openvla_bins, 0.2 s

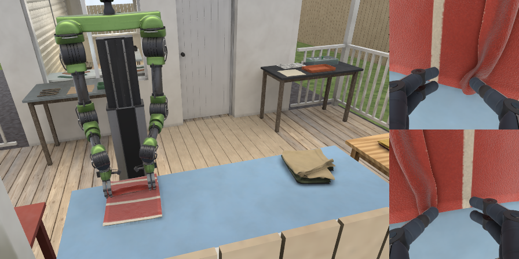R -475 352 1558, 9 96 25, 22 22 -95, 46, tips 0 -32 146, 12 31 147, -12 31 147. L -245 319 1603, 8 97 25, -22 -22 95, 45, tips 0 32 146, 12 -31 147, -12 -31 147. Base. Camera 1857, -4 -89 -45

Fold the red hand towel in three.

129 124 120 117 130 126 93 128 128 128 128 128 128 128 128 128 129 124 120 117 130 126 93 128 128 128 128 128 128 128 128 128 128 128 128
